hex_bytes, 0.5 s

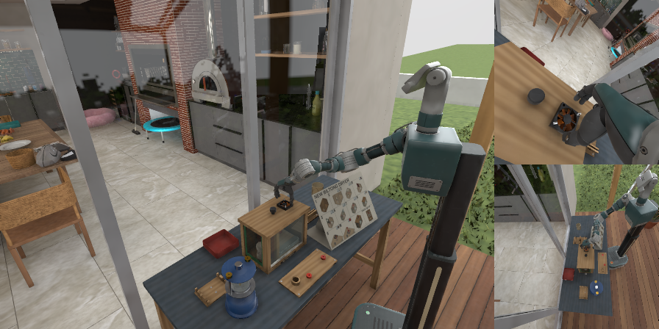R 148 764 1200, 1 100 1, -69 -1 72, 70, tips 15 4 124, 24 89 125, 6 89 125, -10 40 66, -21 39 59. Base. Camera 1803, -2 43 90, 100 5 0

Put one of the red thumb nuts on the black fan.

8008067E88008008004417FA7E58007E78318077FA7BB7F3800800800800800800800800800
